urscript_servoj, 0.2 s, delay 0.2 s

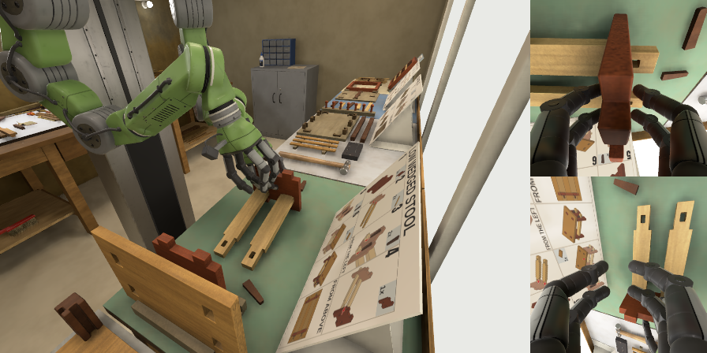R joints -13 -35 69 88 138 123 -27, 471 -105 198, 37 9 -93, -93 5 -36, 24, tips 19 -20 146, 18 20 146, -18 19 146, -18 -20 146. L joints -36 -26 39 97 122 114 82, 426 55 97, 42 13 -90, 2 99 15, 34, tips 19 25 146, 18 -25 147, -18 -25 147, -18 25 147. Torso joints 775. Base. Camera 699 -485 485, -42 74 -52, 88 47 -4
servoj([-0.2288, -0.6104, 1.1971, 1.5313, 2.4064, 2.1456, -0.4799]) # right
rq_move(207) # right
set_thumb([0.019, -0.020, 0.146]) # right
set_index([0.018, 0.020, 0.146]) # right
set_middle([-0.018, 0.019, 0.146]) # right
set_ring([-0.018, -0.020, 0.146]) # right
servoj([-0.6339, -0.4612, 0.6782, 1.6974, 2.1218, 1.9888, 1.4245]) # left
rq_move(187) # left
set_thumb([0.019, 0.025, 0.146]) # left
set_index([0.018, -0.025, 0.147]) # left
set_middle([-0.018, -0.025, 0.147]) # left
set_ring([-0.018, 0.025, 0.147]) # left
set_torso([0.775])
set_base([0.000, 0.000, 0.0000])

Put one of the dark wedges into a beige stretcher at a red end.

servoj([-0.2292, -0.6118, 1.1972, 1.5329, 2.4062, 2.1455, -0.4795]) # right
rq_move(201) # right
set_thumb([0.019, -0.021, 0.146]) # right
set_index([0.018, 0.022, 0.146]) # right
set_middle([-0.018, 0.021, 0.147]) # right
set_ring([-0.018, -0.021, 0.146]) # right
servoj([-0.6943, -0.5405, 0.8142, 1.7680, 1.9860, 2.1960, 1.3199]) # left
rq_move(186) # left
set_index([0.018, -0.026, 0.147]) # left
set_middle([-0.018, -0.025, 0.146]) # left
set_ring([-0.018, 0.025, 0.146]) # left
